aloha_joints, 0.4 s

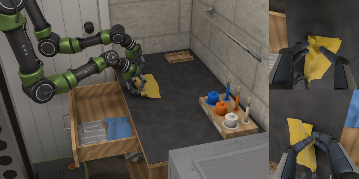R joints -29 0 96 -30 -47 -145, 549 -33 830, 28 0 -96, -96 -7 -28, 0, tips 0 -10 143, 12 2 145, -12 1 146. L joints -12 7 96 -12 -63 -162, 572 136 848, 3 0 -100, 100 7 3, 26, tips 0 22 145, 12 -21 147, -12 -21 146. Torso joints 658. Base. Camera 278 -1309 1649, 17 83 -53, 97 -22 -5
[-0.216, 0.116, 1.676, -0.215, -1.094, -2.826, 0.20, 0.000, 0.022, 0.145, 0.012, -0.021, 0.147, -0.012, -0.021, 0.146, -0.498, 0.005, 1.675, -0.519, -0.817, -2.532, 0.00, 0.000, -0.010, 0.143, 0.012, 0.002, 0.145, -0.012, 0.001, 0.146, 0.658, 0.000, 0.000, 0.000]

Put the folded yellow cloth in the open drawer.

[-0.225, 0.075, 1.649, -0.237, -1.006, -2.796, 0.22, 0.000, 0.023, 0.146, 0.012, -0.022, 0.147, -0.012, -0.022, 0.147, -0.498, 0.006, 1.674, -0.520, -0.817, -2.532, 0.00, 0.000, 0.013, 0.130, 0.012, -0.018, 0.134, -0.012, -0.019, 0.134, 0.658, 0.000, 0.000, 0.000]
